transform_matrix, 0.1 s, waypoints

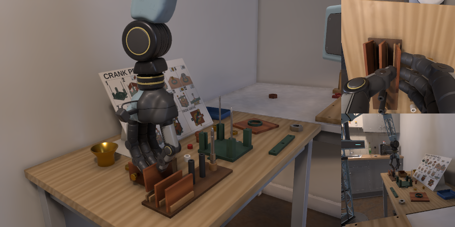R 339 516 912, 0 0 -100, 67 74 0, 1, tips 0 -13 175, 30 11 178, 0 11 178, -30 11 178. Base. Camera -302 478 1212, 96 0 -28, -2 -100 -6
matrix: -0.740 0.672 -0.001 0.339 0.672 0.740 0.000 0.516 0.000 -0.001 -1.000 0.912; gripper: 0.001; thumb: 0.000 -0.013 0.175; index: 0.030 0.011 0.178; middle: 0.000 0.011 0.178; ring: -0.030 0.011 0.178
base: 0.000 0.000 0.000

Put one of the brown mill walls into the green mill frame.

matrix: -0.739 0.673 -0.002 0.389 0.673 0.739 -0.001 0.485 0.001 -0.002 -1.000 0.952; gripper: 0.000; thumb: 0.000 0.000 0.169; index: 0.030 0.004 0.175; middle: 0.000 0.004 0.175; ring: -0.030 0.004 0.175
